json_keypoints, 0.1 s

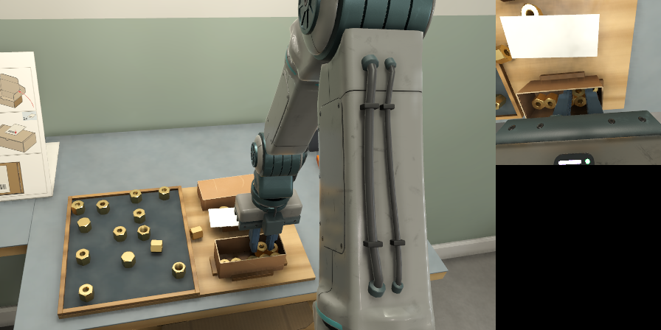R 475 -51 844, 0 0 -100, -3 -100 0, 21. Base. Camera -36 171 1509, 72 -25 -65, -25 -96 9
{"arm": {"points": [474.7, -51.0, 964.2, 475.6, -30.2, 844.2, 474.5, -71.4, 844.1]}, "base": [0.0, 0.0, 0.000]}

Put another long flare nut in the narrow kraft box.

{"arm": {"points": [474.9, -50.9, 965.0, 476.0, -22.6, 845.1, 474.5, -78.8, 844.9]}, "base": [0.1, 0.0, 0.000]}
